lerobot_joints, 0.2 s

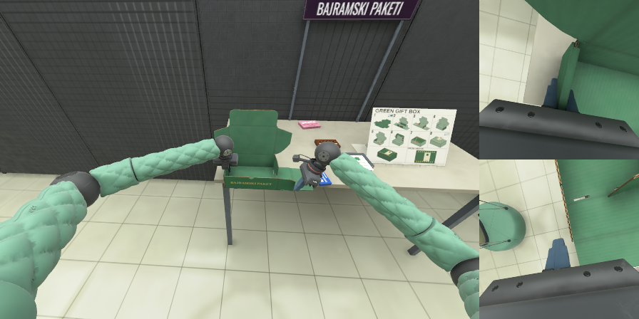R joints 25 51 -27 116 72 -93 -41, 664 -304 52, 5 34 -94, 99 -14 1, 0. L joints 68 27 -81 95 53 -79 60, 841 3 24, 33 -5 -94, -13 -99 0, 9. Torso joints 653. Base. Camera 146 -10 644, 78 -6 -62, -7 -100 0
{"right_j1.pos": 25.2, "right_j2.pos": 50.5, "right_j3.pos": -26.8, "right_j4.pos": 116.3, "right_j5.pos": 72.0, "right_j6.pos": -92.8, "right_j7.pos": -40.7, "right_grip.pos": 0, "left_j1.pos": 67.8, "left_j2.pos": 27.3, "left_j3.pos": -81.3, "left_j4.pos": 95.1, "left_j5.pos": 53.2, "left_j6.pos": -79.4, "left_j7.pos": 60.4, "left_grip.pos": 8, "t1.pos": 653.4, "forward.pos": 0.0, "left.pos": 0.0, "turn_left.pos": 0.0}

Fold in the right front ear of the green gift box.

{"right_j1.pos": 28.1, "right_j2.pos": 47.7, "right_j3.pos": -28.6, "right_j4.pos": 113.9, "right_j5.pos": 70.9, "right_j6.pos": -94.1, "right_j7.pos": -40.2, "right_grip.pos": 0, "left_j1.pos": 67.5, "left_j2.pos": 27.4, "left_j3.pos": -81.6, "left_j4.pos": 95.1, "left_j5.pos": 52.5, "left_j6.pos": -79.0, "left_j7.pos": 60.6, "left_grip.pos": 5, "t1.pos": 652.2, "forward.pos": 0.0, "left.pos": 0.0, "turn_left.pos": 0.0}
